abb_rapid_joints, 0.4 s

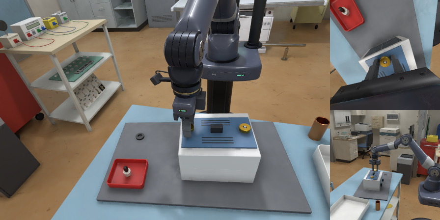R joints 8 53 55 0 72 83, 637 -79 953, 0 0 -100, -100 2 0, 37. Torso joints 507. Base. Camera 1026 -7 1345, -73 -25 -63, -23 97 -12
MoveAbsJ [7.9,52.5,55.2,0.1,72.2,83.2], vmax, fine, tool0;
g_MoveTo 36.8;
Set_torso [507.2];
Set_base [0.0,0.0,0.0];

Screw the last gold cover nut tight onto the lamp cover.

MoveAbsJ [8.0,52.7,54.8,0.3,72.9,31.8], vmax, fine, tool0;
Set_base [0.0,0.1,0.0];
